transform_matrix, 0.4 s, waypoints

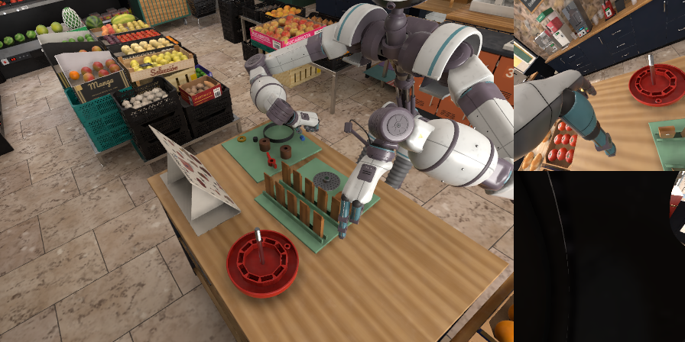R 361 -181 952, -26 -34 -90, -84 53 4, 19, tips 21 31 153, 22 86 155, 9 54 93. L 684 373 1135, 1 0 -100, -92 -39 -1, 85, tips 21 14 152, 22 -129 153, 8 -54 93. Base. Camera 1136 698 1806, -36 -64 -68, -82 56 -10
right matrix: -0.468 -0.844 -0.262 0.361 -0.772 0.535 -0.343 -0.181 0.429 0.042 -0.902 0.952; gripper: 0.019; thumb: 0.021 0.031 0.153; index: 0.022 0.086 0.155; middle: 0.009 0.054 0.093
left matrix: 0.386 -0.922 0.012 0.684 -0.922 -0.386 0.002 0.373 0.003 -0.012 -1.000 1.135; gripper: 0.085; thumb: 0.021 0.014 0.152; index: 0.022 -0.129 0.153; middle: 0.008 -0.054 0.093
base: 0.000 0.000 0.000

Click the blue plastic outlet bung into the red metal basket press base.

right matrix: -0.236 -0.950 -0.202 0.353 -0.671 0.310 -0.674 -0.210 0.703 -0.023 -0.711 0.934; thumb: 0.021 0.030 0.153; index: 0.023 0.085 0.154; middle: 0.009 0.054 0.094
left matrix: 0.386 -0.922 0.014 0.683 -0.922 -0.386 0.000 0.373 0.006 -0.012 -1.000 1.135; index: 0.023 -0.130 0.153
